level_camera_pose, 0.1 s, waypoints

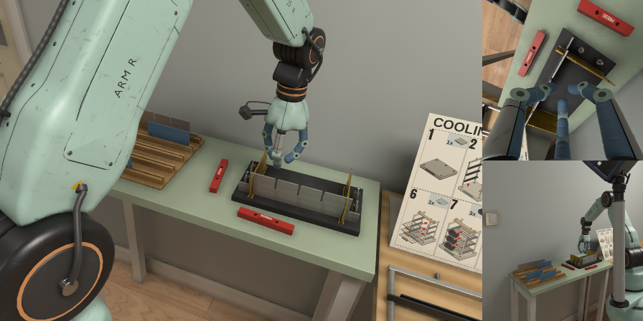R 123 434 650, 0 100 -1, 32 0 95, 22, tips 0 -19 147, 16 10 147, -16 10 146. Base. Camera 528, 5 57 82, 100 -8 0
R531609412500600499532500595022t500500500i500500500m500500500 B500500500

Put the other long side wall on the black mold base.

R516608425500600500532500595023t500499499i500500499
